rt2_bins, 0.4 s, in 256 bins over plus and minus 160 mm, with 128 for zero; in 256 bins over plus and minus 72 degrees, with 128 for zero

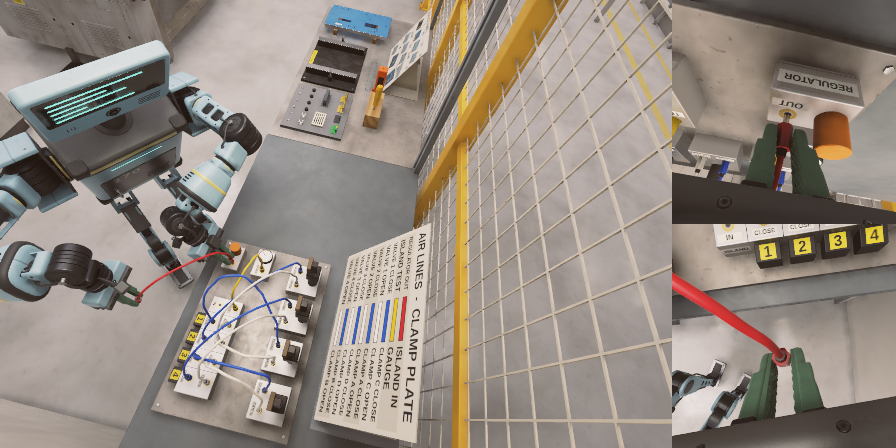R 538 -237 160, 23 16 -96, 62 -79 1, 15. L 568 23 87, 49 30 -82, -52 86 0, 15. Base. Camera 1045 -120 1062, -30 43 -85, 70 70 11

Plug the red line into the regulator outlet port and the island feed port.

0 128 128 128 128 128 128 255 128 128 120 128 128 128 254 128 128 128
